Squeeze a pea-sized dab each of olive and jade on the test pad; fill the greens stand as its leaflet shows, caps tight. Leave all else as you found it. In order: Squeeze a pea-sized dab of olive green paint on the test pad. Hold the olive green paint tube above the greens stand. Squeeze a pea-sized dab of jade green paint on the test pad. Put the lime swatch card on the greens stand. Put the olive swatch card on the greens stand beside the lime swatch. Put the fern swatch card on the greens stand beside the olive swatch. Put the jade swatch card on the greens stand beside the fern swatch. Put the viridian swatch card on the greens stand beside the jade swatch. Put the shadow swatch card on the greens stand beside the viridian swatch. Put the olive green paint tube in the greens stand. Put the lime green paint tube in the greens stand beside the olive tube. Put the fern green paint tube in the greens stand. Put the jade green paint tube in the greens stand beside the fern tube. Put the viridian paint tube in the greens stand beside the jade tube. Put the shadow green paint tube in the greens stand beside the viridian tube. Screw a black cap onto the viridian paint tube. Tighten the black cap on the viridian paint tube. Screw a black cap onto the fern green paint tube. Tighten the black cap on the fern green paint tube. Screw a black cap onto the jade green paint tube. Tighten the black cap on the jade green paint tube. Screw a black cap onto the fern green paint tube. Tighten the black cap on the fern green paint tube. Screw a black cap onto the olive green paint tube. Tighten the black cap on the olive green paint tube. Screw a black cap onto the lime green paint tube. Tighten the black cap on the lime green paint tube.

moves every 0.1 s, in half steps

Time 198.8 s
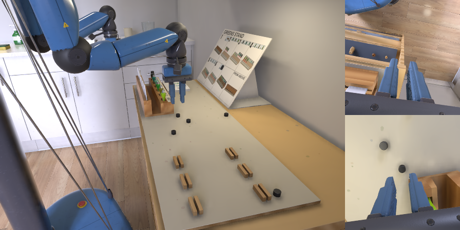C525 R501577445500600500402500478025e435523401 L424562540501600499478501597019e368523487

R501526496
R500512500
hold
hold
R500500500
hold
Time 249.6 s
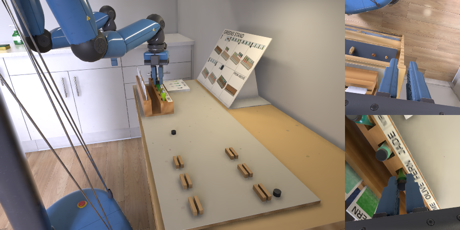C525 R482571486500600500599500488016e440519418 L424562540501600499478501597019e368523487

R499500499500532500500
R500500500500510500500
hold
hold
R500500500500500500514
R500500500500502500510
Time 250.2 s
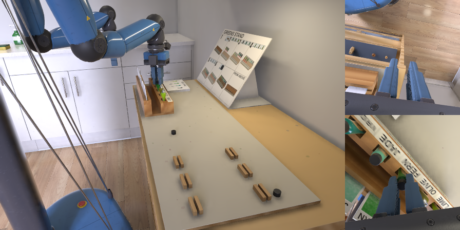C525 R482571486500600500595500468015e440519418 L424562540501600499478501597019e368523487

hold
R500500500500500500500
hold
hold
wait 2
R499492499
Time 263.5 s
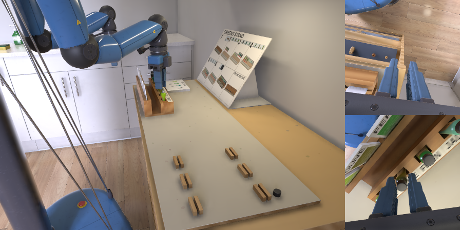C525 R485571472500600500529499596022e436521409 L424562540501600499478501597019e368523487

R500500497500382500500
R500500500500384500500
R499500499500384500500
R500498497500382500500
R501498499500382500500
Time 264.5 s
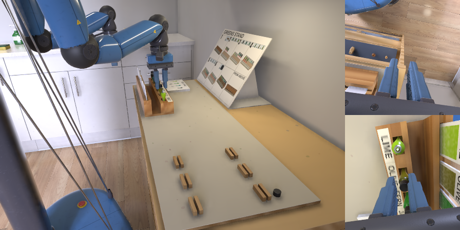C525 R486571472500600500407500464022e437521409 L424562540501600499478501597019e368523487

R501500501500382500500
R501500501500388500500
R501500501500410500500
R500498500500438500478
R500498500500468500500
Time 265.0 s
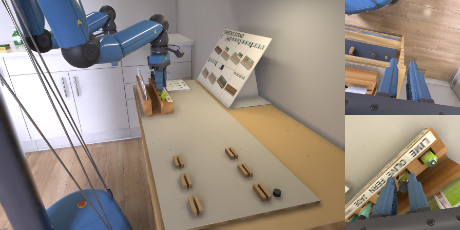C525 R486571472500600500466500406022e437521410 L424562540501600499478501597019e368523487

hold
hold
hold
hold
R500500500500504500500
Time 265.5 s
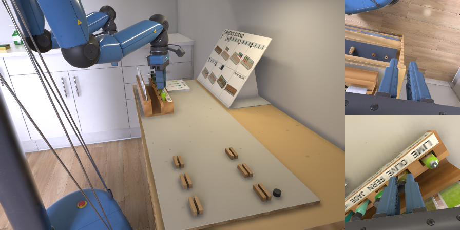C525 R486571472500600500474500403015e437521410 L424562540501600499478501597019e368523487

R500500500500524500500
R499500499500552500500
R499500499500582500500
R499500499500606500500
R499500499500616500500
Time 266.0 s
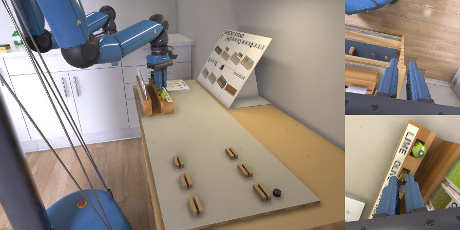C525 R486571472500600500432500426015e437521410 L424562540501600499478501597019e368523487

R499500499500616500500
R499500501500618500500
R499500501500618500500
R500500503501618499500
R500500503501618499500
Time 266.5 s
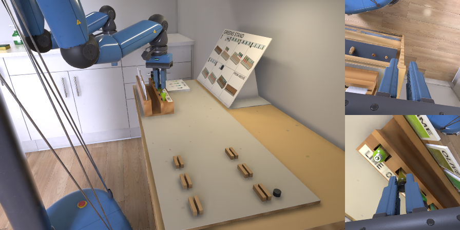C525 R485571472500600500408500539015e437521409 L424562540501600499478501597019e368523487

R501500501501618499500
R501500501500618500500
R503500503500618500500
R504500501501618499500
R504500501501618499500
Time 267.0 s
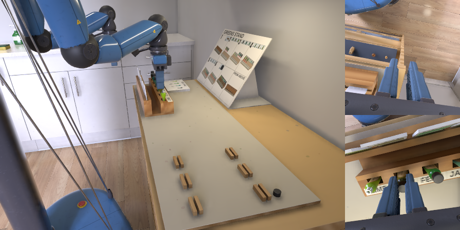C525 R485571472500600500494500600015e437521410 L424562540501600499478501597019e368523487

R504500501500618500500
R504500501500618500500
R504502501500618497500
R504500501500618497500
R504500501501618499500
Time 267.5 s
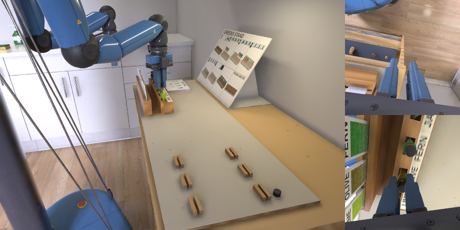C525 R485571473500600500587500549015e437521410 L424562540501600499478501597019e368523487

R504502501501618499500
R503502500500612500500
R503500500500590500500
R503500500501562499500
R501500499500532497500
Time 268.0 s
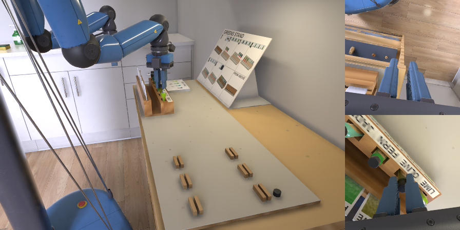C525 R486571473499600500594501466015e437521410 L424562540501600499478501597019e368523487

hold
R500500500500502500500
hold
hold
R500500500500498500514
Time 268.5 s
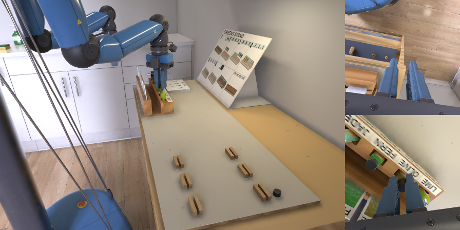C525 R486571473500600500590500457015e437521410 L424562540501600499478501597019e368523487

R500500500500498500510
hold
hold
hold
hold
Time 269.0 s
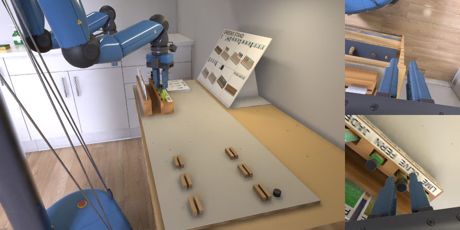C525 R486571473500600500591500458025e437521410 L424562540501600499478501597019e368523487

R500500500
hold
hold
R500500500500476500500
R500500500500448500500
R500500500500418500500
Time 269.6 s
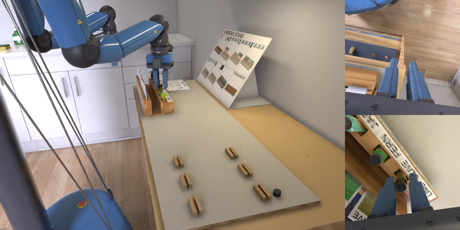C525 R486571473500600500599500484025e437521410 L424562540501600499478501597019e368523487

R497498500500394500500
R497498500500384500500
R499500499500382500500
R499500499500382500500
R499500499500382500500
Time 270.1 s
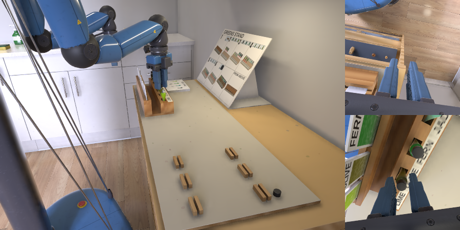C525 R485571472500600500559500580025e437521410 L424562540501600499478501597019e368523487

R499500499500382500500
R499500499500382500500
R499500499500382500500
R499500499500382500500
R501498499500384500500
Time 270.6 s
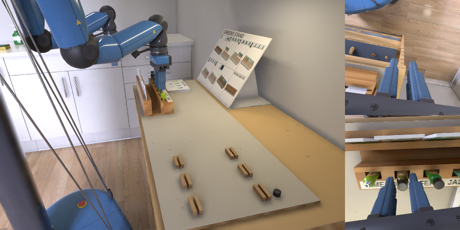C525 R485571472500600500454500589025e436521409 L424562540501600499478501597019e368523487

R501498499500384500500
R501500499500384500500
R501500499500388500500
R500500500500416500500
R500500500500448500475
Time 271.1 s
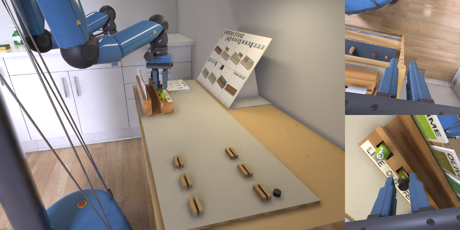C525 R486571472500600500401500515025e437521409 L424562540501600499478501597019e368523487

R500500500500476500500
hold
R500498500499500499500
hold
R500500500500500500500
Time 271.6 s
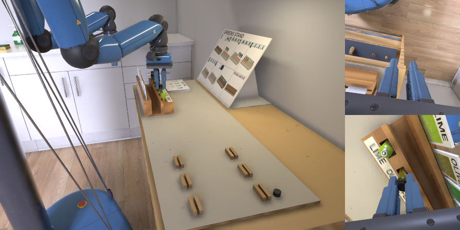C525 R486571472500600500400500509015e437521409 L424562540501600499478501597019e368523487

R500500500500504500500
R499500499500524500500
R499500499500550500500
R500500500500582500500
R499500501500606500500
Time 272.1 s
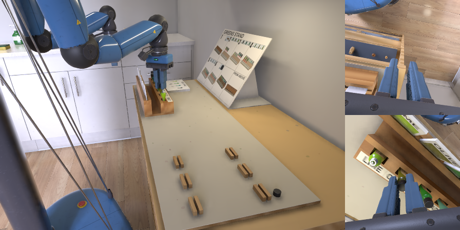C525 R485571472500600500416500554015e437521409 L424562540501600499478501597019e368523487

R499500501500616500500
R500500503500618500500
R500500503503618500500
R500500503501616499500
R501500501500616500500
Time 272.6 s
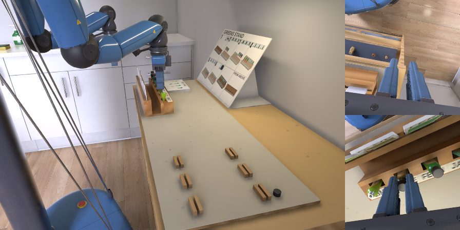C525 R485571472500600499511501599015e437521410 L424562540501600499478501597019e368523487

R501500501500618500500
R501500501501618499500
R501500501501618499500
R503500500501618499500
R504500501501618499500
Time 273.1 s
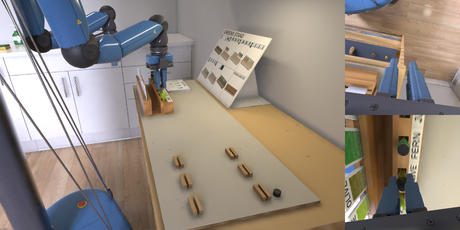C525 R485571472500600500594500534015e437521410 L424562540501600499478501597019e368523487

R504500501501618499500
R503500500501612499500
R503500500501584499500
R503500500500552500500
R503500500500526500500
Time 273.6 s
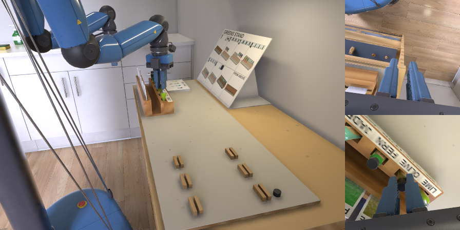C525 R486571473499600500591501459015e437521410 L424562540501600499478501597019e368523487

hold
hold
R501500499499500499514
R503500500499500499510
hold
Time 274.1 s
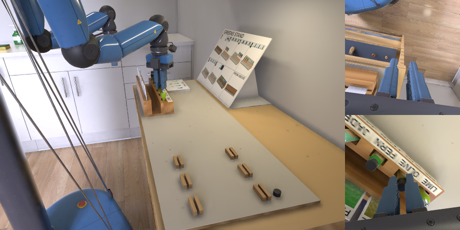C525 R486571473500600500590500457015e437521410 L424562540501600499478501597019e368523487

hold
R501500499
hold
hold
hold
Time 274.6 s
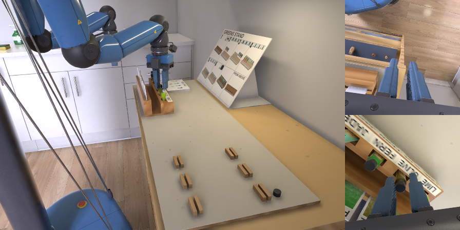C525 R486571472500600500590500457025e437521410 L425562540501600499478501597019e368523487

hold
hold
hold
R500492500
R499484496500498500500
R497474483500492500500
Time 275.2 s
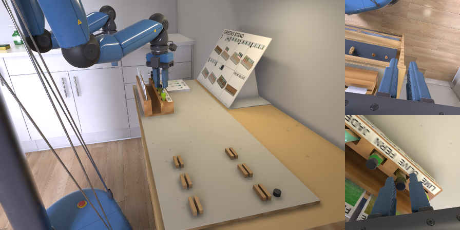C525 R486570472500600500591500458025e437521410 L425562540501600499478501597019e368523487

R495464466500484500500
R494460442501474499500
R495462421501464499500
R505470402501456499500
R520478394500452497500
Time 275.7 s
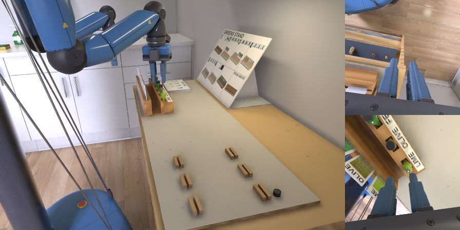C525 R486560455501600502599499485025e430523400 L424562540501600499478501597019e368523487

R538494393499450499500
R554510395496448501500
R565520395496448501500
R569526396496448501500
R571526395497448500500
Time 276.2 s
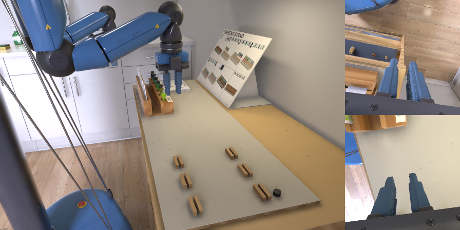C525 R500562426500600501595500533025e428523396 L424562540501600499478501597019e368523487

R571524395499450499500
R572526393499450499500
R572526393497448500500
R572524393499448499500
R572524393499448499500
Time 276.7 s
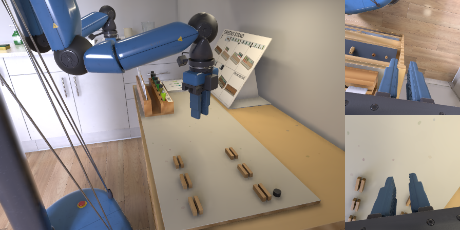C525 R519569398499600501569499573025e440522395 L424562540501600499478501597019e368523487

R572526393497448497500
R572526393497450497500
R571524395499450499500
R569522393499448499500
R568520392499448499500
